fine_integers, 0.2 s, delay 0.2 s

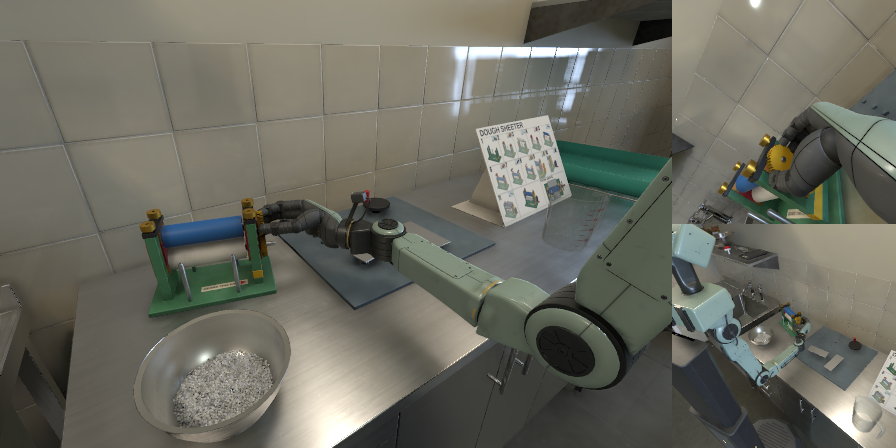R 716 -26 143, 61 79 -1, 79 -61 0, 42, tips 19 25 149, 27 86 150, 5 87 150, -16 80 145. Base. Camera 208 378 448, 55 -70 -45, -79 -61 -2
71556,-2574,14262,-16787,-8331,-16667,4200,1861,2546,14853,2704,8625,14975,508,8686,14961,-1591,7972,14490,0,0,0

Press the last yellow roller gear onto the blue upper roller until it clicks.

72023,-1674,14261,-16728,-8365,-16636,2703,2308,6403,13598,2697,6426,14425,532,7482,14653,-1587,7732,14460,20,0,13
